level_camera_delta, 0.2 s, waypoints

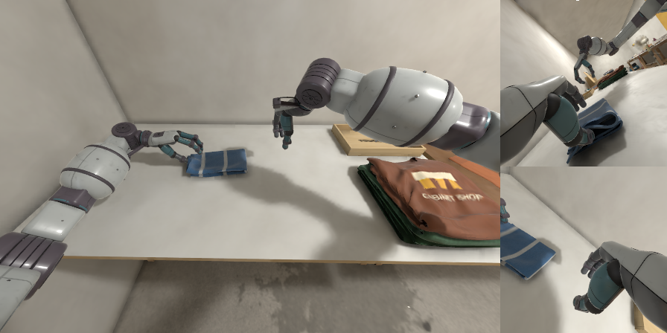R 118 348 543, 0 100 1, -19 -1 98, 55, tips 21 20 153, 29 96 154, 6 96 155. L -238 443 563, 68 74 3, -74 68 -4, 57, tips 21 -20 153, 30 -96 155, 6 -97 154. Base. Head 0 42. Camera 505, 0 67 74, 100 0 0

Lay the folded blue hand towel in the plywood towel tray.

R494501498500500500501t500500500i500500500m500500500 L479493499500499501501t500501500i500500500m500501500 B500500500 E501500
